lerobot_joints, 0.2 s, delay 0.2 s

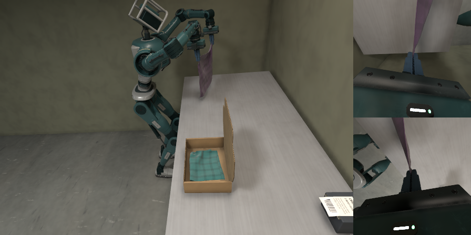R joints 125 42 -94 114 116 -96 1, 372 -147 334, 9 -2 -100, 94 -31 9, 2. L joints 131 38 -115 92 118 -88 -61, 484 196 332, 9 -1 -100, -95 31 -9, 2. Torso joints 385. Base. Camera 388 -1544 828, -12 82 -56, 99 7 -11
{"right_j1.pos": 124.6, "right_j2.pos": 41.9, "right_j3.pos": -94.4, "right_j4.pos": 114.5, "right_j5.pos": 115.9, "right_j6.pos": -96.2, "right_j7.pos": 1.2, "right_grip.pos": 2, "left_j1.pos": 130.7, "left_j2.pos": 38.1, "left_j3.pos": -115.0, "left_j4.pos": 91.5, "left_j5.pos": 117.9, "left_j6.pos": -87.9, "left_j7.pos": -61.1, "left_grip.pos": 2, "t1.pos": 384.7, "forward.pos": 0.0, "left.pos": 0.0, "turn_left.pos": 0.0}

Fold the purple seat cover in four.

{"right_j1.pos": 128.4, "right_j2.pos": 34.9, "right_j3.pos": -94.3, "right_j4.pos": 122.1, "right_j5.pos": 119.2, "right_j6.pos": -92.0, "right_j7.pos": 27.7, "right_grip.pos": 0, "left_j1.pos": 127.5, "left_j2.pos": 38.2, "left_j3.pos": -114.2, "left_j4.pos": 88.3, "left_j5.pos": 115.6, "left_j6.pos": -84.8, "left_j7.pos": -77.4, "left_grip.pos": 0, "t1.pos": 384.6, "forward.pos": -0.1, "left.pos": 0.1, "turn_left.pos": 0.0}
